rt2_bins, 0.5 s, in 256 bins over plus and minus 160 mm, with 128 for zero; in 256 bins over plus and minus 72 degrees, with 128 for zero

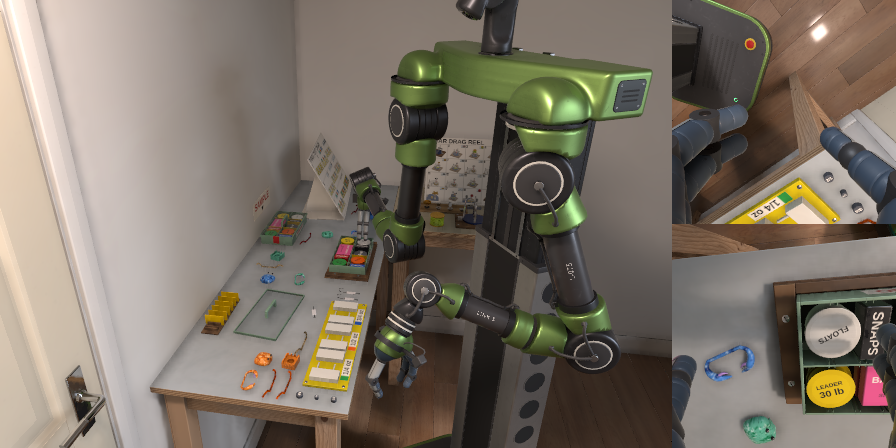R 29 -671 79, -4 -7 -100, 50 86 -8, 126, tips 0 -74 145, 12 73 147, -12 73 147. L 302 139 98, 0 0 -100, 97 25 0, 52, tips 0 35 145, 12 -34 147, -12 -34 147. Base. Camera 701 914 893, -30 -86 -42, -94 33 -1

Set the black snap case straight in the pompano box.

0 128 128 121 128 128 128 0 128 128 128 128 128 128 128 128 128 128 128 128 128 128 128 149 128 128 128 128 128 128 128 128 128 128 128 128
